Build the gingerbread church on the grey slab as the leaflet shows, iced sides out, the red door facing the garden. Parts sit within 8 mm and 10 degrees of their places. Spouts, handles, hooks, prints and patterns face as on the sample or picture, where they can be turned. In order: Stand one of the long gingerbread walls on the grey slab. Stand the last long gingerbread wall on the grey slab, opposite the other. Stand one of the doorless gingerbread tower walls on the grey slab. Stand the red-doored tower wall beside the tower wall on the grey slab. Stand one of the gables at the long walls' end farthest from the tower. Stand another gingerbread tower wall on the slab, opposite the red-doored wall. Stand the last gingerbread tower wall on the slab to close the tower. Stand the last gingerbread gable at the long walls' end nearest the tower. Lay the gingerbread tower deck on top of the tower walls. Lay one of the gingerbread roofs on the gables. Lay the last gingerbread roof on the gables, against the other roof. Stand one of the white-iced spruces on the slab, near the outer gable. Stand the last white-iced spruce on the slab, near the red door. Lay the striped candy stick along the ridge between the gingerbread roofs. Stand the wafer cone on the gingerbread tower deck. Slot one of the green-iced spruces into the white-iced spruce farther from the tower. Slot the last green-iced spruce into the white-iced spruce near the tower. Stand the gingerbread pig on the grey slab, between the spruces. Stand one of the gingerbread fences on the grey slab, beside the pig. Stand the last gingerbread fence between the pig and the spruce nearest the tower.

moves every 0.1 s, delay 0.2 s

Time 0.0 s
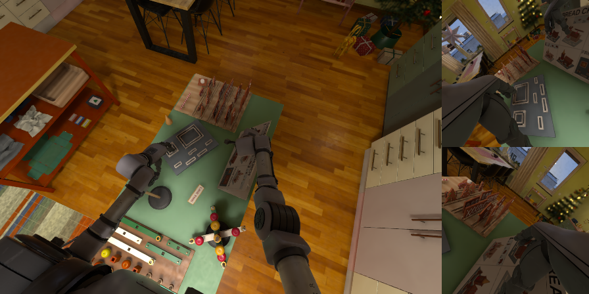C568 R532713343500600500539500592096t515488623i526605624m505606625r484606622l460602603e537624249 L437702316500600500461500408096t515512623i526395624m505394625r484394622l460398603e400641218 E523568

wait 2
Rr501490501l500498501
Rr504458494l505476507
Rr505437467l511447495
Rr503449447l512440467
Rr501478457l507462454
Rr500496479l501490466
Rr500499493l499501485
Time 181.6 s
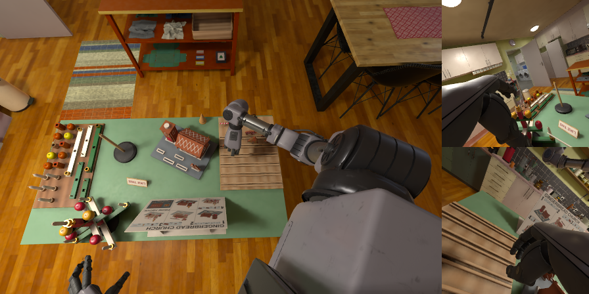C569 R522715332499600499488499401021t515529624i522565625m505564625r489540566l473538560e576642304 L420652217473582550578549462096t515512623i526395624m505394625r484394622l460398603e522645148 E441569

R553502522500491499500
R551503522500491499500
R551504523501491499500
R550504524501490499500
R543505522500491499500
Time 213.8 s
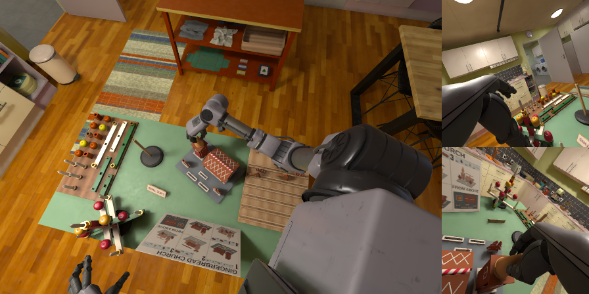C569 R471702338499600495406498466015t515531624i522561625m505560625r488543556l472541551e555650300 L417655217472582549579549463096t515512623i526395624m505394625r484394622l460398603e520648149 E441569

Rt500500499i500501500m500502500
Rt500499500i500501500
R500497500t500496500i500505500m500504500
R500493500i500504500
R500487500t500498500m500504500r500499503l500499503
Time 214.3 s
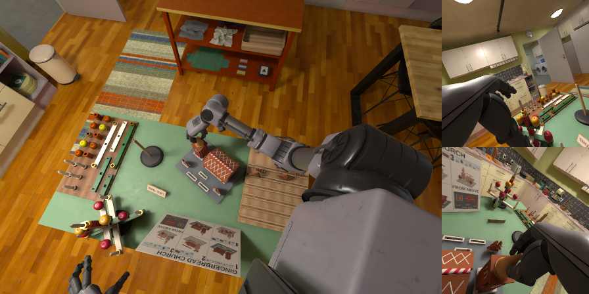C569 R471702338499600495406498466019t515529624i522563625m505562625r488543556l472541551e555650300 L417655217472582549579549463096t515512623i526395624m505394625r484394622l460398603e520648149 E441569

R500480501i500501500m500503500r500498506l500499504
R500472501r500497507l500499504
R501469500r500499506l500499504
R505474498500499499500r500500504l500499504
R511482498500497499500t500502500i500498500m500498500r500500503l500498504
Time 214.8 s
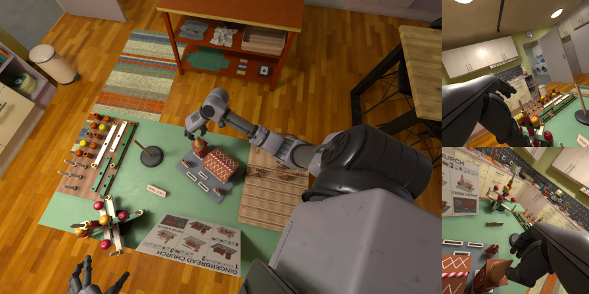C569 R471692339499600495406498466026t515526624i522567625m505567625r489540562l473539555e557649302 L417655217472582549579549463096t515512623i526395624m505394625r484394622l460398603e520648149 E441569

R521492498501494498500m500499500l500499502
R530499498501492498500t501507499i500496499m500497499r500500499l500500499
R534507499501490497500t500501500i500499500m500499500r500500501l500500501
R536515501501490496500t500503500i500498500m500498500r500500499l500499500
R538524503501488495500t500498501i500501501m500500501r500500501l500500501
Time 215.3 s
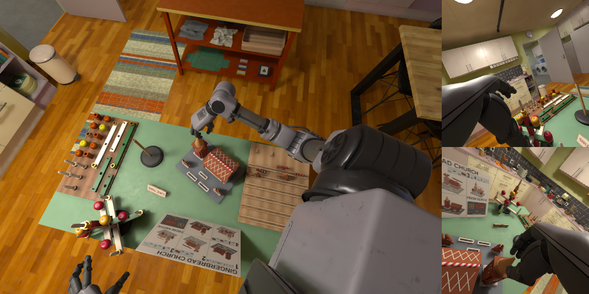C569 R481686338502600497409501458020t515530624i522564625m505565625r489540565l473538558e566646307 L417655217472582549579549462096t515512623i526395624m505394625r484394622l460398603e520648149 E441569

R539530505501487496500i500501500
R534531507501487496500
R526528508501489496500
R513520505500492496500
R507512503500495497500
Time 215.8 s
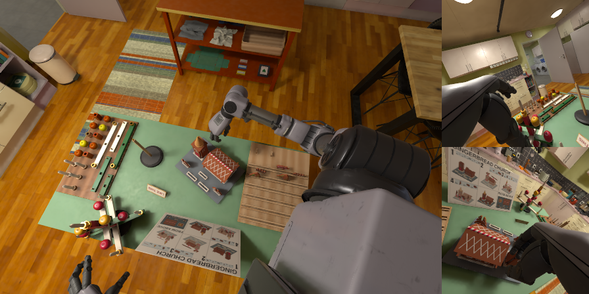C569 R500699340510599501421509439021t515529625i522565625m505565626r489540566l473538560e578641310 L417655217472582549579549463096t515512623i526395624m505394625r484394622l460398603e519648149 E441569

R503506502
R502502501500499500500
R500500500
hold
B499501499
